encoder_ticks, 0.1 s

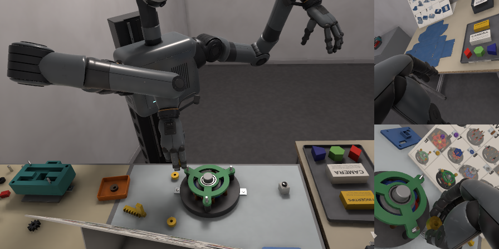R joints 122 71 -109 136 -103 80 -61, 399 -133 107, 0 0 -100, 86 -51 0, 19, tips 17 29 123, 25 65 124, 6 64 124, -14 43 56. L joints -1 64 56 123 80 -113 11, 370 504 281, 0 0 -100, -100 0 0, 96, tips 17 13 122, 29 -106 123, 6 -107 125, -18 -107 121. Torso joints 589. Base. Camera 935 -372 663, -72 37 -58, 53 84 -12
3438,2854,807,3600,872,2961,1356,19,17,29,123,25,65,124,6,64,124,-14,43,56,2035,2771,2686,3450,2960,760,2176,96,17,13,122,29,-106,123,6,-107,125,-18,-107,121,589,0,0,2048

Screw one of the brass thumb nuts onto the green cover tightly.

3425,2967,799,3651,794,2791,1068,4,18,44,119,25,59,122,6,56,121,-14,43,57,2036,2771,2686,3451,2960,760,2176,96,17,13,122,29,-106,123,6,-107,125,-18,-107,121,588,0,0,2048
